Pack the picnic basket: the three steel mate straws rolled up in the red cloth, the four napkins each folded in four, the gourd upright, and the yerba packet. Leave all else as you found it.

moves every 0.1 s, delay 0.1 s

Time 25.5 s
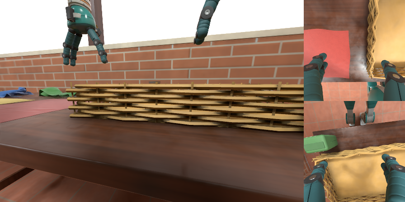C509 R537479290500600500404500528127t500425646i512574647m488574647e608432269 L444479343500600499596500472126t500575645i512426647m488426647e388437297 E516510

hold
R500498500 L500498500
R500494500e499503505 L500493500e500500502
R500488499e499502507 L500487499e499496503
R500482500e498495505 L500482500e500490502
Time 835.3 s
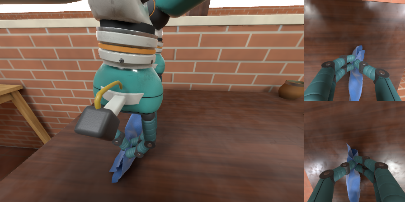C528 R496541331487599502598513487000t500494643i512507645m488507645e562455291 L491541284488599501402488513000t500506643i512494645m488494645e423478289 E500529

R517510499501500505500 L517511498501500506500
R517512498501500506500 L517511497501500505500
R517512498501500506500 L516511498501500505500
R517512498501500506500 L517512498501500505500
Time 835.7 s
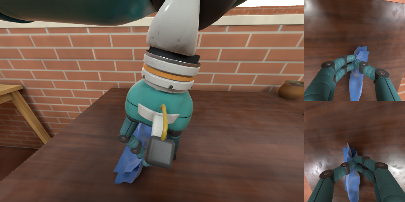C528 R504546330479598503597521487000t500494643i512507645m488507644e572457290 L498546283479598503403479513000t500506643i512494645m488494645e437480290 E500529

R516512498501500506500 L517513498501500506500
R516513498500500506500 L516513498501500506500
R516513498500500506500 L516512498501500506500
R516513497501500506500 L516513497501500506500
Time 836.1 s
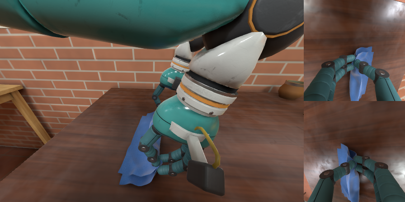C528 R511552329470595504595530487000t500494643i512507645m488507644e582461288 L505552282470595504405470512000t500506643i512494645m488494645e449483289 E500529

R516513498501500506500 L516513497501500505500
R516513498501500505500 L515513498501500505500
R512510498501500504500 L512510499500500504500
R509507499500500503500 L509507499500501502500
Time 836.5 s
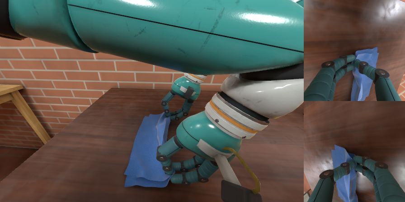C528 R518557328462592505592538488000t500494643i512507645m488507644e591466285 L512557281462592505408462512000t500506643i512494645m488494645e462486286 E500529

R505504500
L501501500501500500500
L500500500
L500500500500500500500
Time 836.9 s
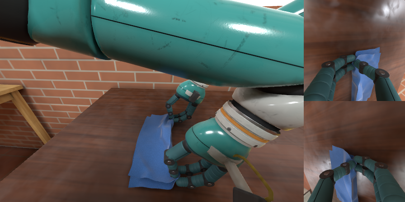C528 R520559328459591505590541488000t500494643i512507645m488507644e594468283 L514559281460592506409460512000t500506643i512494645m488494645e465487285 E500529

Lt500493497
R500500500500500499500t500505498i500496499m500496499 L500500500499500499500t500496499i500504499m500504499
R500500499500500497500 L501500500499500498500t500503501i500497500m500497500
R501500499500500495500t500502500i500499500m500499500 L502500499499500496500t500508502i500493501m500493501
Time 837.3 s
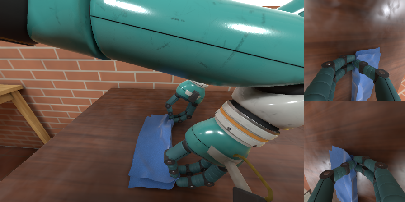C528 R520559328461592505591540488000t500494643i512507645m488507645e594468284 L514559281461592505409461513000t500506643i512494645m488494645e465487285 E500529

R502499500499500494500t500495501i500504501m500504501 L503499499499500494500t500509502i500493501m500492501e492497504
R503499500499500494500t500488502i500510501m500510501 L503499500499500494500t500510501i500491501m500491501
R505500499499500494500t500491502i500507501m500507501 L503499500499500494500t500505501i500495501m500495501
R505499499499500494500t500490501i500510501m500510501 L504499499499500494500t500506500i500494500m500494500
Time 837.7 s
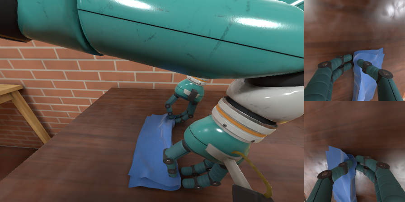C528 R522559328469595504594531487009t500486645i512513646m488512646e591465285 L516559280469595504406468513015t500517645i512485646m488485646e462486286 E500529

R504498499499501493500t500495501i500505501m500505501 L505499499499500493500i500495500m500495500
R505498500500500493500t500494500i500507500m500507500 L506499499499500493500t500505500i500495500m500495500
R507498500500500494500i500504500m500504500 L506498499499500494500t500504500i500496500m500496500
R506498499499500495500t500496500i500504500m500504500 L506498499499500495500i500497500m500497500
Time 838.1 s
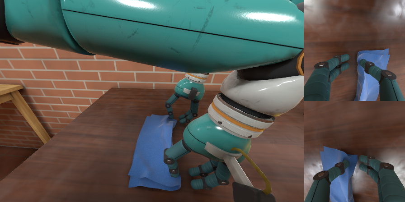C528 R524558327478598504597522487025t500479645i512520646m488520646e588462286 L518558280478598502403478513026t500522645i512479646m488479647e459487287 E500529

R504498499499500496500t500498500 L505498500
L502499500500500498500
R501500500 L501500500500500499500
hold
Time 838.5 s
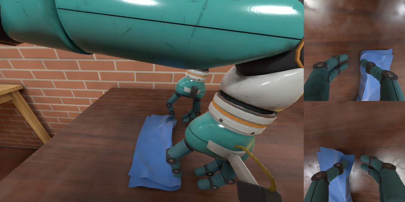C528 R526558327483598503598517487030t500476645i512523647m488523647e587461286 L520558280483598502402483513030t500524645i512477646m488477647e457487287 E500529

hold
R500494500500500499500 L499495500500500499500
R499488500499500497500e493488501 L499488500500500497500
R498481500499500494500 L498481500500500494500
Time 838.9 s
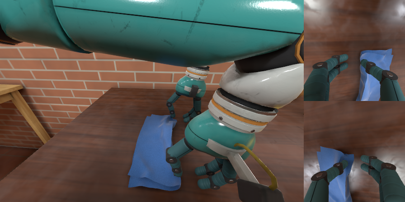C528 R526556327484599503598516487030t500476645i512523647m488523647e587460286 L520556280484599502402484513030t500524645i512477646m488477647e457487287 E500529

R497478500499500491500 L497478500499500492500
R494478501498500489500 L493478501499500490500
R488480502498500488500 L488480501498500488500
R481484502498500489500 L482485502498500489500
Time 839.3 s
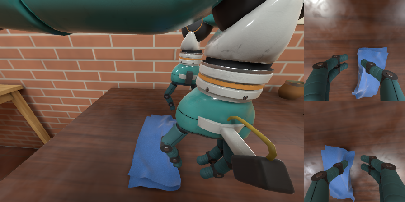C528 R524547327498600500599502486030t500476645i512523647m488523647e580453288 L518547280497600501401497513030t500524645i512477646m488477647e448484289 E500529

R477488503498500490500 L478489503498500490500
R476492504499500492500 L476492503499500491500
R476495503499500493500 L476494503499500493500
R480497502499500494500 L481497503499500495500
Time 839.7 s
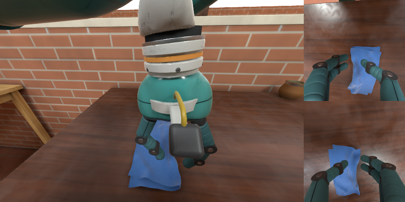C528 R515542329512599498598488487030t500476645i512523647m488523647e564451290 L509542281512599499402512513030t500524645i512477646m488477647e429484289 E500529

R486498502500500496500 L486499502499500496500
R493500501
L499500500
hold
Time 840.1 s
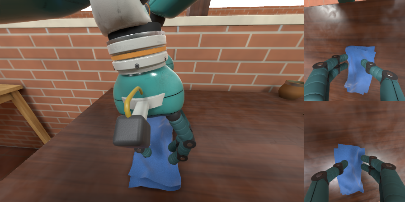C528 R510541329517598498598483487030t500476645i512523647m488523647e555453290 L504541282517598498402517513030t500524645i512477646m488477647e419485286 E500529

L500500500
R500501501 L499500500
R499503505500500497500 L496503499500500498500
R498507509499500495500 L494508497499500495500
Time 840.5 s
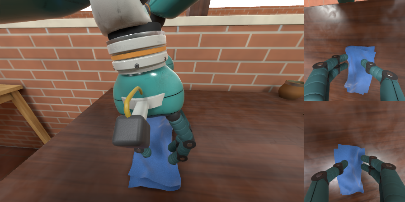C528 R510542330518598498598482487030t500476645i512523647m488523647e555453290 L503542282517598498402517513030t500524645i512477646m488477647e419485286 E500529

R497513512499500492500 L490514495498500492500
R496518514499500490500 L488518493498500490500
R495521513499499489500 L489520494499500489500
R496522511499499489500 L491521495499500489500
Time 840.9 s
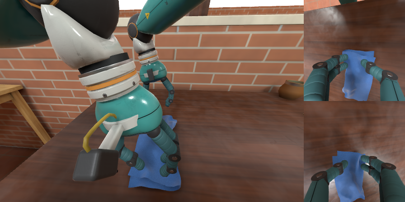C528 R509548335530595496594470487030t500476645i512523647m488523647e543462290 L499548279530595496405530513030t500524645i512477646m488477647e409491281 E500529

R497519508499500490500 L493518497499500490500
R498514504500500493500 L496514498499500493500
R499507501 L498508500
R500502501500500499500 L500503500500500499500
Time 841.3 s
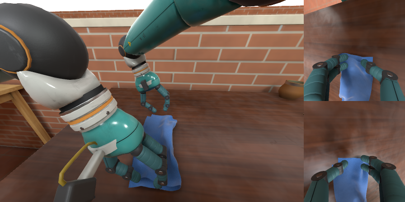C528 R508555337541591494590458489030t500476645i512523647m488523647e525479282 L497555278541591494410542512030t500524645i512477646m488477647e399497273 E500529

Re494505496
hold
hold
hold
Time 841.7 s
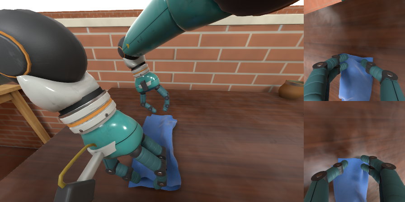C528 R507555337542591494590458489030t500476645i512523647m488523647e523482281 L497555278542591495410542512030t500524645i512477646m488477647e399498273 E500529

hold
R500501501504500500500 L500501500
R500501499508500501500 L499502500
R500502497512500503500 L499504500499500500500
R500506495515500504500 L499506500
